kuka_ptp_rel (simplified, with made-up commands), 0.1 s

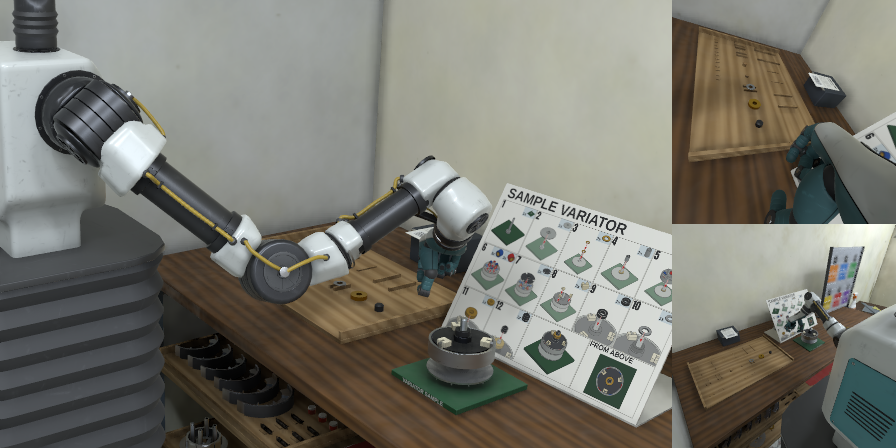R joints 39 26 78 60 -99 -42, 544 -303 116, -13 13 -98, 62 78 2, 22, tips 17 21 106, 17 73 108, 6 44 74, -10 40 66, -21 39 60. Torso joints 398. Base. Camera -521 -1460 761, 57 76 -32, 81 -59 4

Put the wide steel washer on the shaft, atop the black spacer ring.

PTP_REL {A1 0.52, A2 -3.55, A3 -0.12, A4 -2.61, A5 -0.87, A6 -1.07}
GRIP(22.0)
